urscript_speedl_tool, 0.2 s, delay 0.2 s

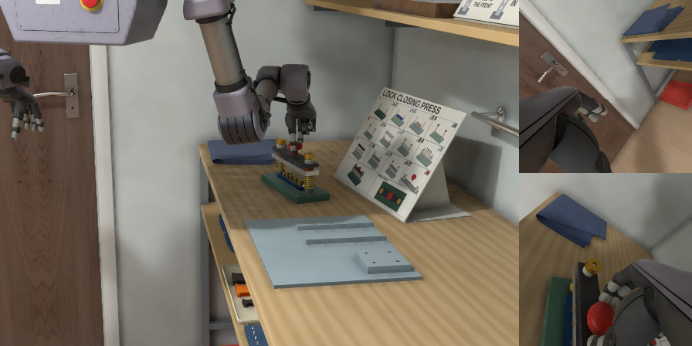R 103 461 1935, 2 100 -1, 18 1 98, 45, tips 15 17 124, 23 77 125, 5 77 126, -11 41 62, -27 38 57. L -606 415 1860, 0 100 0, -21 0 -98, 96, tips 15 12 123, 26 -105 124, 5 -106 125, -16 -106 122, -40 -102 103. Base. Camera 589, 0 27 96, 100 -1 0

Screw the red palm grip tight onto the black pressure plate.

speedl(in_tool([-0.002, -0.001, 0.001, 0.00, -0.01, -2.06]), a=5) # right
rq_move(135) # right
set_thumb([0.000, 0.000, 0.000]) # right
set_index([0.000, 0.000, 0.000]) # right
set_middle([0.000, 0.000, 0.000]) # right
set_ring([0.000, 0.000, 0.000]) # right
set_little([0.001, -0.001, 0.006]) # right
speedl(in_tool([0.000, 0.000, 0.000, 0.00, 0.00, 0.00]), a=5) # left
rq_move(0) # left
set_thumb([0.000, 0.000, 0.000]) # left
set_index([0.000, 0.000, 0.000]) # left
set_middle([0.000, 0.000, 0.000]) # left
set_ring([0.000, 0.000, 0.000]) # left
set_little([0.000, 0.000, 0.000]) # left
set_base([0.000, 0.000, 0.00])
